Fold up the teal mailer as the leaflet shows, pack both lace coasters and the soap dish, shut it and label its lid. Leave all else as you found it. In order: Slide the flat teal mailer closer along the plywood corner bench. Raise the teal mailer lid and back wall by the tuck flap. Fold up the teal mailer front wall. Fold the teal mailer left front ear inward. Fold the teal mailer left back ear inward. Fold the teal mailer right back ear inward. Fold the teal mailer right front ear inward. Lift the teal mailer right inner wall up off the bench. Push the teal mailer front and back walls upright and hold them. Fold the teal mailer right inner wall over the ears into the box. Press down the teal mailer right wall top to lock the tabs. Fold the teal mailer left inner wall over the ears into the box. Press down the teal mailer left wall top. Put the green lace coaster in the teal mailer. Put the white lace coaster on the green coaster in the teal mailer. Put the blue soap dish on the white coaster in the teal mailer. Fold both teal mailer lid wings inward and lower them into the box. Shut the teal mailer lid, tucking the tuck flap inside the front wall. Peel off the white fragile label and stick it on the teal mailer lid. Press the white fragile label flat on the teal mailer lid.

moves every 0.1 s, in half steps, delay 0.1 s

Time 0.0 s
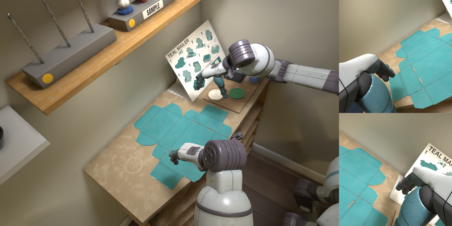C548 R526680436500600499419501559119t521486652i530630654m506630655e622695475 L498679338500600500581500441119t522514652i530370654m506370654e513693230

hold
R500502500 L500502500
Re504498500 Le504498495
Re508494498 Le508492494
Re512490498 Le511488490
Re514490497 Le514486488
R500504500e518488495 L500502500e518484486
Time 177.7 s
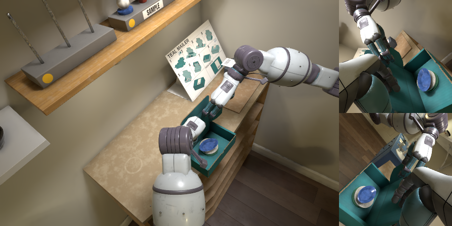C548 R523674399467593516434489426052t520512653i530584654m506583655e658669414 L496675366477593528444511418053t520490653i530422655m506411654e489686238

R502502499i500496500m500495500 L501500497i500506500m500505500
R504502503i500496500m500495500 L498500496i500506500m500505500
R505502504i500496500m500495500 L497502495i500506500m500505500
R505500504i500496500m500495500 L497502495i500506500m500505500
R505500504i500496501m500495500 L495500496i500507500m499505500
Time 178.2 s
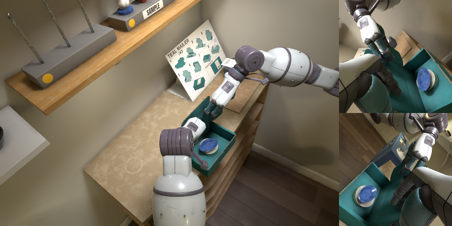C548 R524674399467593516434489426044t520513653i530578654m506577655e659669414 L496675365477593529444511418044t520489653i530431655m506418655e489686236

R503500505i500496500m500494499 L495500496m499505500
R505500504i500495500m500494499 L497500495m500505500
R505500504i500494500m500495500 L497500495m500506500
Ri500495500m500495500 Lm500506500
R501500502i500495500m500495500 L499500498m500506500
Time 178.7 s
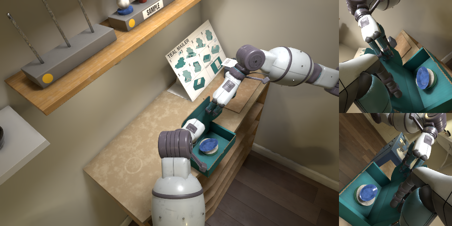C548 R525674401467593516434489426036t520514653i530570655m506570655e660669414 L495675364477593529444511418037t520488653i530436655m506425655e489686235

Ri500494500m500495500 Lm500506500
R500500500503502501500t501510500i500498499m500499499 Lm500506500
R497502495t502514500i500496498m500499499 L506502503501500502500m500506500
R497504490502500504500t502518499i500496497m500498498 L512504505503500505500t501490500i500503499m500501499
R498506483504500507500i500496498 L516506505506500508500t501484499i500506498m500501498
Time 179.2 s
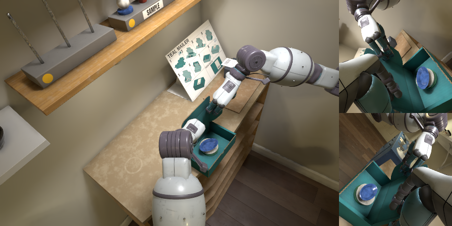C548 R524675400466592518434490426022t521523653i530564653m506566654e661669414 L496675365475592529443511418033t521488653i530436655m506433655e490686235

R503506480508500511500t501514498i500493499m500495499e523506497 L516506501507500510500t501480499i500508497m500501498
R513510477514500518500t501511498m500495499 L520510492513500516500t501483498i500507497
R520516478517500523500t501510499i499495500m500495500 L524516485518500522500t501485498i499505498m500504499
R524520476520498526500t501509499i499495499m500495500 L527520482522500525500t501489499i499504499m500505500
R520516483516498521500t501508499i500495499m500496500 L521516484517500520500t501492499
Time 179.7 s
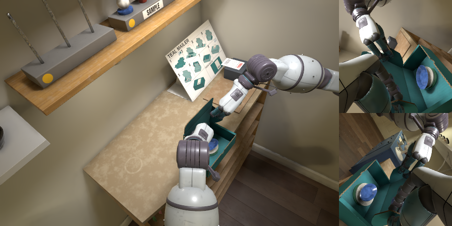C548 R527678395451582530435489425003t521535652i529557652m506559653e673674412 L501678363460582541442512420007t521468652i529446652m506437653e493692226

R509510491507500510500t501508499i500496499 Lt501493499m500504500
Rt501508499 Lt501492499m500505500
Rt502509499 L499502503500500500500
Lt501492499
Lt501492498
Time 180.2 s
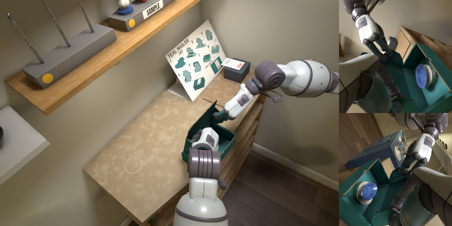C548 R529678394448579532436489424000t521537652i529555652m506558654e677675411 L502679362457579544441512420000t521465652i529446652m506443653e495693223

R500500500t502509498i500497499 L500500500
Lt501492499i500503499
Rm500497498
Lm500501499
Lt501492498
R500502500501500502500
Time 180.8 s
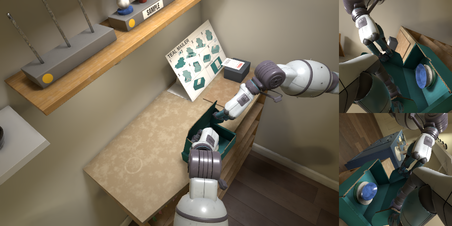C548 R529678394448579532436489424000t521537652i530555652m506558654e677675411 L502679362457579544441512420000t521464653i529446652m506443653e495693223

R501506497502500504500 L503504501502500504500
R503512494505500509500 L505510497506500508500
R511522487512500519500 L513520491514500518500
R517530484520500526500 L518530486520500526500
R515536485524500528500 L517534489524500528500
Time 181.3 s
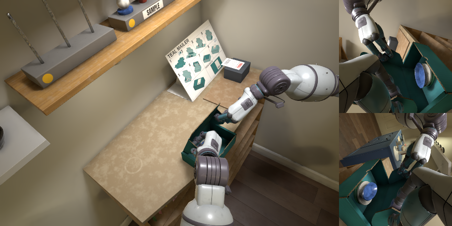C548 R531681392439569539437488423000t521537652i530555652m506558653e685679407 L504682360448569550440512421000t521464652i529446652m506443652e499697216

R507536492522500529500 L510534493524500528500
R500536500521498527500 L502536499522502529500
R493536504521498527500 L497536506521502527500
R487534509520500526500 L489534510519500524500
R482532514517500523500 L485532515518500522500
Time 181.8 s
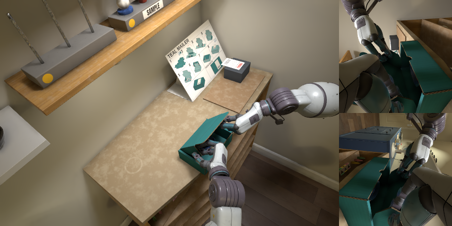C548 R530689393425543550440488421000t521537652i530555652m506558653e696688399 L504689360434543562437512424000t521465652i529446652m506443652e510706203

R479528516516500521500 L482528516517500520500
R475526517514500518500 L478528518515500519500
R473524518512500514500 L476524519511500517500
R476516519510500511500 L477518521508500511500
R479510516505500506500 L482510516
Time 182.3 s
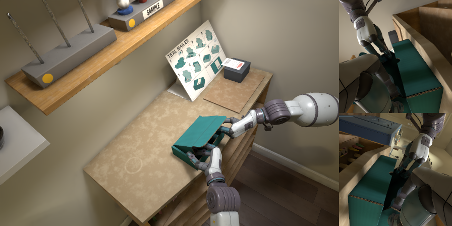C548 R524694397420525554442488419000t521537652i530556652m506558653e695693396 L498694365429525566435512425000t521465652i529446652m506443652e516711202

R484504513 L486504512
hold
Rm500499500
hold
hold
Re498504496
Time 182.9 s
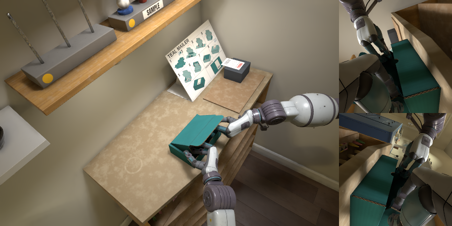C548 R522694399420523555442488419000t521537652i530556652m506558653e694693396 L496694367429524566435512425000t521465652i529446652m506443652e515711203

Re496520484
Re492538472
R497502499e489548463
Re486552456
R498498501e483556450
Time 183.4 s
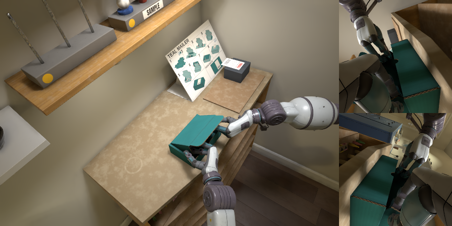C548 R522694399419524554442488419000t521537652i530556652m506558653e692702389 L496694367429524566435512425000t521465652i529446652m506443652e515711203

Re480560445
R498500501e475562439
Re470562434
Re465562428
Re469548442
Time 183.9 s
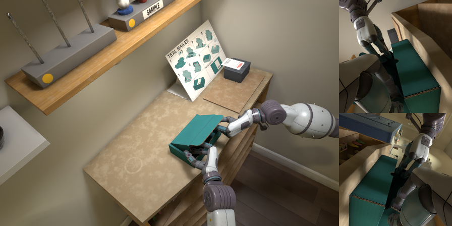C548 R522694399419524554442488419000t521537652i530556653m506558653e685718373 L496694367429524566435511425000t521465652i529446652m506443652e515711203

hold
hold
R499500503
hold
hold
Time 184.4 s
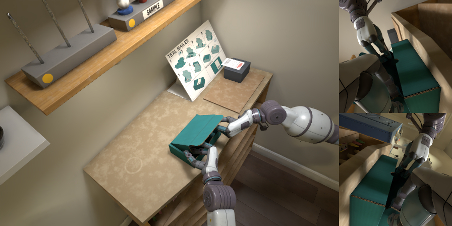C548 R522694399420524554442488419000t521537652i530556653m506558653e684720369 L496694367429524566435511425000t521465652i529446652m506443652e515711203

Rt502508498
R499500503t501504499i500498499
R501500506t500499500i500501500m500501500
R504500507
R503500505m500501500
R504500507t501500500i500503501m500501500
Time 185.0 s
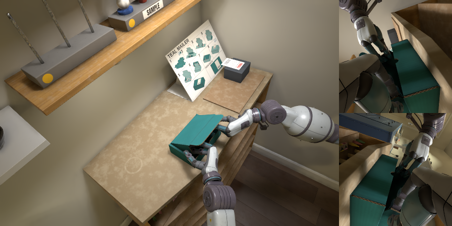C548 R523694400419524554442488419002t521535653i529554652m506559654e684720370 L496694367429524566435511425000t521464652i529446652m506443652e515711203

R508498503t500499500i500505502m500502500
R528492488t500495500i500511502m500506500e525500491
R549486472t500491500i500519502m500512500e545502483
R562482468t500490500i500523500m500519502e559496483
R567480481t501490501i500522501m500520501e566486493
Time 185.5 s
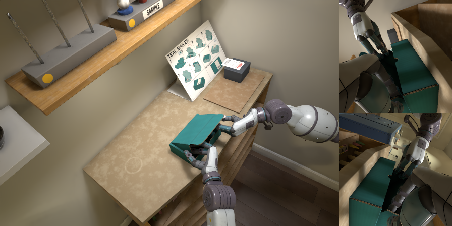C548 R530692397420524554442488419018t521529653i529567654m506567653e693719368 L496695367429524566435511425000t521464652i529446652m506442653e515711203

R570480518500498500500t500490501i500518501m500513500e575464515
R569480554499500498500t500489501i500514501m500514500e574448534
R551476572494504489500t500489500i500513500m500515500e543450543
R529476573490508481500t500488500i500512500m500516501
R502478560486512473500t500488500i500512500m500514500 L498502501
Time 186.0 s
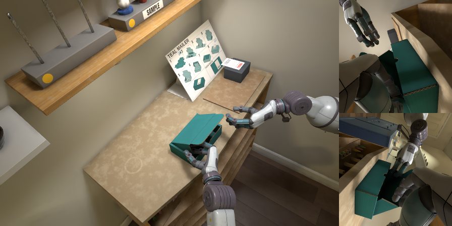C548 R547686407422529555440489421060t521513654i529594655m505593655e706708376 L496694367429524566435511425000t521464652i529446652m506442653e515711203

R482484548484516470500t500488500i500511500m500512500
R473486539483516468500t500489500i500511500m500511500
R469486536483516468500t500490500i500510500m500510500
R468486535484516470500t500495500
R466488534482514471500
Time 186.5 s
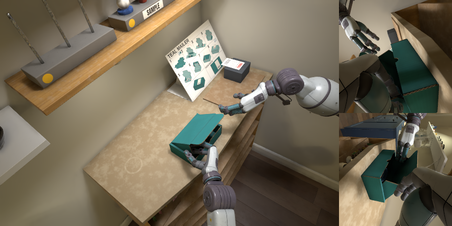C548 R542683418442557558428497430095t521496654i530611655m505611655e686701391 L496694367428524566435511425000t521464652i529446652m506442653e516711203

R464490530482514471500t501502500
R465492527482516471500t500502500
R462494522482518471500t500503500
R461494520485518472500
R460496514485520472500t500503500
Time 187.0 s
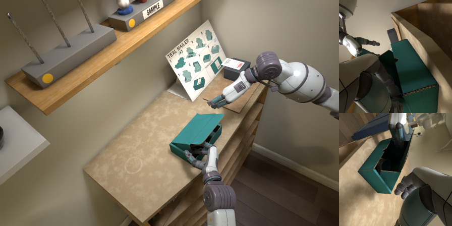C548 R534682425469579553419508441095t521498654i530613655m505613655e662691401 L496694367428524566435511425000t521464652i529446652m506442653e516711203

R458498511484520474500t500503500 Lt503492499m501502499
R455500505484522474500
R456504503486522473500t500503500
R453506497487524475500
R453508493488524477500
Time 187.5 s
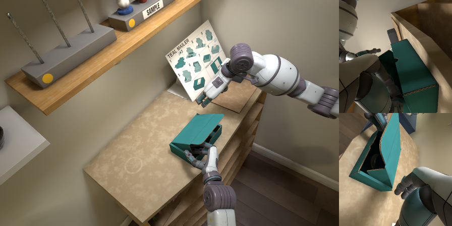C548 R523682427501590544413522456091t521502654i530613655m505613655e637682403 L496694367428524566435511425000t521464653i529446652m506442653e516711203

R451508489488524477500
R451510487491526478500
R450512483491526478500
R450514483489526479500
R449514479489526479500
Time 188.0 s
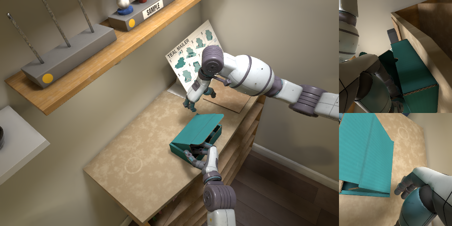C548 R512685422530591530411538474090t521503654i530613655m505613655e614673399 L496694367428524566435511425000t521464653i529446652m506442653e516711203

R445518472491526478500e422460475
R442520458493520481500e439448487
R444522446494514488500e457446495
R452520439497508495500e472456499
R461522439e485472501
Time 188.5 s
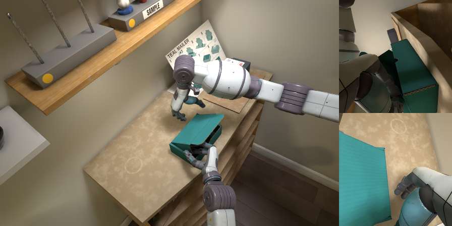C548 R498690410551585515416553487090t521503654i530613655m505613655e598660395 L496695367428524566435511425000t521464653i529446652m506442653e516711203

R481526451500498500500e499482507
R500528466499498498500e510490511
R507518483e512496510
Ri501500500e506502503
R504504498497498499500t500500499
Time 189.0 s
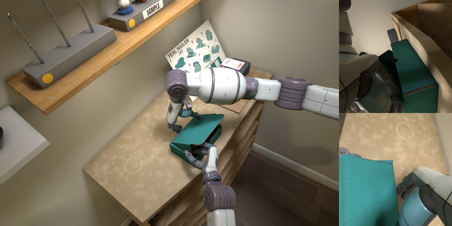C548 R495695401552584516417554488090t521503654i528614655m505613655e598657396 L496695367428524566435511425000t521464653i529446652m506442653e515711203

Ri502498500m500499500
Rt500505500i502495500m500497499
Rt500499500i502499500m501500500 Lt503494498i500502499
Rt500499500i502500500m500501500 L497500499t501498500i500501500m500501500
L495500498t500501500i500499500m500499500
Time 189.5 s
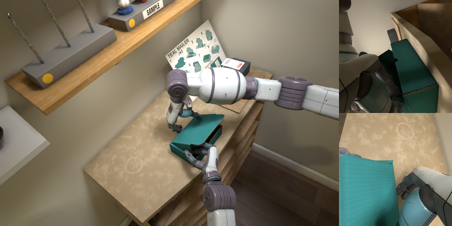C548 R495695401552584515417554488088t521505653i528613654m506612654e598657396 L496695367428524566435511425000t521464653i529446652m506442653e515711203

Ri502500501m500501500 L494502497
L495502496t500501500i500499501m500498500
Ri502500500 L495500496t500501500i500499501
L498498492t500503500i500497500m500497500
L517492477t500506500i500490502m500491501e512506480
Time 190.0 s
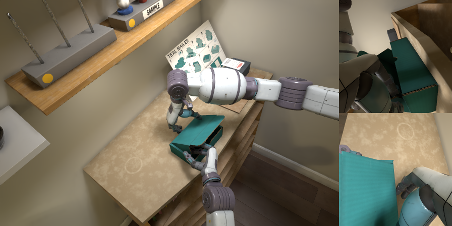C548 R495695401552584515417554487090t521503653i530613655m506613655e598657396 L495695365429524566435511425004t521466653i529443653m506440653e515710201

L539488462t500507500i500479500m500483500e524512469
L548484454t500504500i500477501m500486500e528510463
L546482458t500501500i501485500m500488500e526508464
L527490474t501498500i501494501m499494501
Ri499500500 Lt501497500
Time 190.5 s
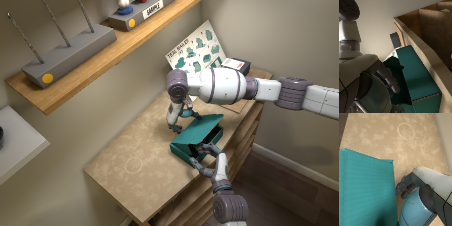C548 R495695401552584515417554487091t521503653i531614654m506613655e598657396 L505691356429524566435511425031t521472653i530420654m506422653e521712193

L500502500
Lt500497500
L506496499502500499500i500501500m500501500
L535480489503498496500t500495500i500504500m500505500
L561466479506494490500t500495500
